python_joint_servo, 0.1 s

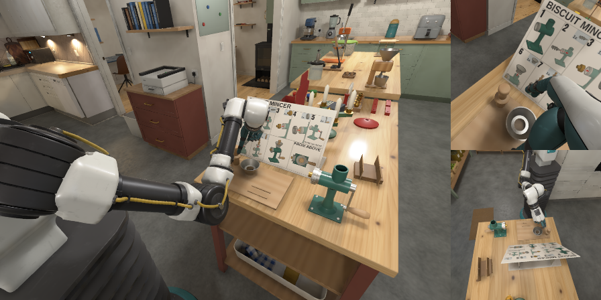R joints 34 22 90 36 -88 11, 575 -311 1041, -6 31 -95, 100 -2 -7, 96, tips 15 -12 123, 24 106 124, 6 106 125, -10 40 66, -21 39 60. Torso joints 448. Base. Camera -95 -500 1492, 77 31 -56, 32 -94 -8
arm.servo_j([0.585, 0.390, 1.563, 0.621, -1.545, 0.198])
arm.gripper.move(0.096)
arm.move_thumb(0.015, -0.012, 0.123)
arm.move_index(0.024, 0.106, 0.124)
arm.move_middle(0.006, 0.106, 0.125)
arm.move_ring(-0.010, 0.040, 0.066)
arm.move_little(-0.021, 0.039, 0.060)
torso.move(0.448)
base.move(0.000, 0.000, 0.000)

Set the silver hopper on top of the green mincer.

arm.servo_j([0.586, 0.298, 1.504, 0.390, -1.474, 0.110])
arm.move_index(0.023, 0.105, 0.124)
arm.move_middle(0.006, 0.107, 0.126)
arm.move_little(-0.021, 0.039, 0.059)
